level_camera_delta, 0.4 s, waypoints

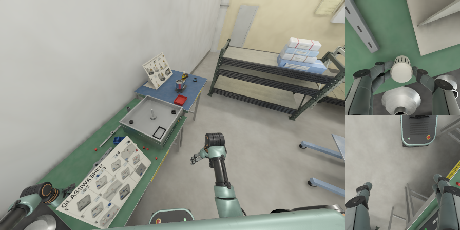R 192 707 277, 0 100 0, -100 0 -7, 126, tips 0 -75 146, 12 74 147, -12 74 147. L -577 830 97, 0 100 0, 63 0 -78, 36, tips 0 26 145, 12 -26 147, -12 -27 147. Base. Camera 1661, 0 74 68, 100 0 0

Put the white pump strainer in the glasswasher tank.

R500500500 L514420563499552499485t500484494i500513496m500514496 B500500500
